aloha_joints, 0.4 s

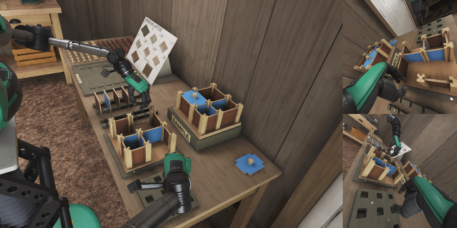R joints 30 75 -54 99 134 -35 -81, 442 -254 112, 18 30 -94, 46 82 35, 19, tips 15 23 125, 15 71 125, 6 43 74, -10 41 66, -21 39 59. L joints 52 49 -64 99 71 -51 -11, 493 116 119, 0 -1 -100, -60 80 -1, 18, tips 15 -30 124, 23 -63 126, 6 -63 125, -10 -40 66, -21 -39 60. Torso joints 362. Base. Camera 190 -638 703, 42 67 -61, 87 -48 6
[0.899, 0.847, -1.124, 1.722, 1.234, -0.884, -0.184, 0.19, 0.015, -0.030, 0.124, 0.023, -0.063, 0.126, 0.006, -0.063, 0.125, -0.010, -0.040, 0.066, -0.021, -0.039, 0.060, 0.529, 1.301, -0.943, 1.728, 2.343, -0.605, -1.406, 0.20, 0.015, 0.023, 0.125, 0.015, 0.071, 0.125, 0.006, 0.043, 0.074, -0.010, 0.041, 0.066, -0.021, 0.039, 0.059, 0.362, 0.000, 0.000, 0.000]

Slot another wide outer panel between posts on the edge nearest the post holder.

[0.851, 1.001, -1.112, 1.811, 1.069, -0.832, 0.157, 0.19, 0.015, -0.030, 0.124, 0.023, -0.063, 0.126, 0.006, -0.063, 0.125, -0.010, -0.040, 0.066, -0.022, -0.040, 0.059, 0.529, 1.301, -0.944, 1.729, 2.342, -0.604, -1.405, 0.20, 0.015, 0.023, 0.125, 0.015, 0.071, 0.125, 0.006, 0.044, 0.075, -0.010, 0.041, 0.066, -0.022, 0.040, 0.059, 0.362, 0.000, 0.000, 0.000]
